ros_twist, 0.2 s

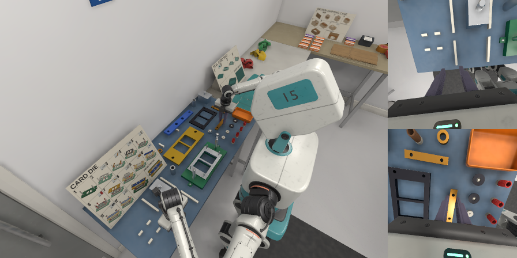R 430 -351 906, 0 0 -100, -100 5 0, 20. L 311 385 1001, 0 0 -100, 0 -100 0, 44. Base. Camera 126 569 1896, 33 -57 -75, -86 -51 2

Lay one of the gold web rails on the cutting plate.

right_twist: {linear: {x: -0.029, y: 0.101, z: 0.170}, angular: {x: 0.00, y: 0.00, z: -0.58}}
right_gripper: {position: 0.000}
left_twist: {linear: {x: 0.000, y: 0.000, z: 0.000}, angular: {x: 0.00, y: 0.00, z: 0.00}}
left_gripper: {position: 0.044}
cmd_vel: {linear: {x: 0.000, y: 0.000}, angular: {z: 0.00}}
